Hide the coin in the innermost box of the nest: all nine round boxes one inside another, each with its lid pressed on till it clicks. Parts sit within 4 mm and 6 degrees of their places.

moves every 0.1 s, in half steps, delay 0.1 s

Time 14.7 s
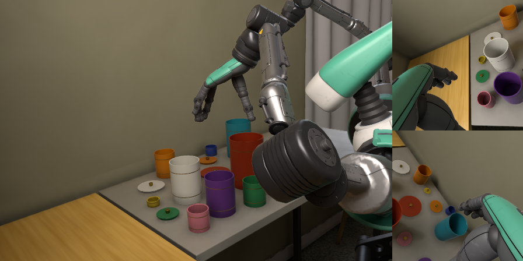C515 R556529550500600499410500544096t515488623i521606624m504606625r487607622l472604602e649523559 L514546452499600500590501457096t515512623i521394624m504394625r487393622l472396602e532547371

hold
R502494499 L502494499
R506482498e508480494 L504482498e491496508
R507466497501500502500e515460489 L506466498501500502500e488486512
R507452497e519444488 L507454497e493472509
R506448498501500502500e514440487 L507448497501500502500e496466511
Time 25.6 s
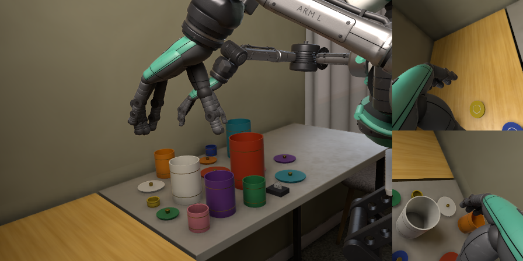C515 R495569510501600500401501515096t515481620i521612621m504612622r487613619l472608600e586528560 L492533382500600500590500457096t515512623i521394624m504394625r487393622l472396602e579526339

R437560455
R449552461499504503500
R464540472
R478524485501504502500
R491510495
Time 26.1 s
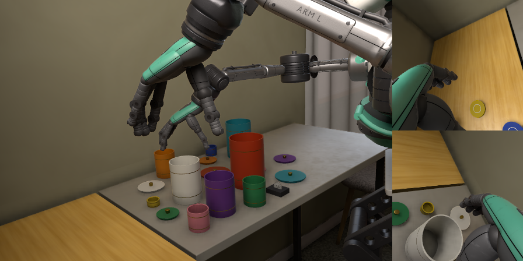C515 R483581501501600500402501518096t515481620i521612621m504612622r487613619l472608600e576534548 L492533383500600500590500457096t515512623i521394624m504394625r487393622l472396602e578526339

hold
hold
hold
R501524497498500501500t500504501i500497501m500498501r500496502l500495503e500506500
R499548494t500507503i500495503m500495503r500493503l500493505e501516497
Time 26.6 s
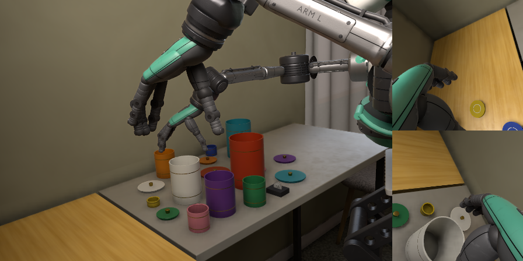C515 R483583500500600500402500518096t515482620i521611621m504612622r487612619l472606601e576535548 L492533383500600500590500457096t515512623i521394624m504394625r487393622l472396602e578526339

R500552496t500505503
R499538498t500503502i500495503m500495502r500495501l500496502
R500526500t500504501i500494502m500495500r500495500l500501500
R501514502t500505502i500494502m500495501r500495500
R501506502t500507501i500497500m500494500r500495500l500499500
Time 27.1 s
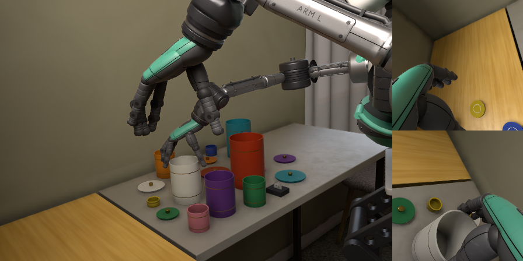C515 R483592500500600500402500518096t515489623i521601626m504603625r488602621l472601604e576539547 L492533383500600500590500457096t515512623i521394624m504394625r487393622l472396602e578526339

Rt500503501i500503499m500494500r500495500l500496502
Ri500503499r500495500l500495502
Rm500495500r500495500l500495502
Rm500495500r500495500l500495502
Rm500499500r500495500l499494501
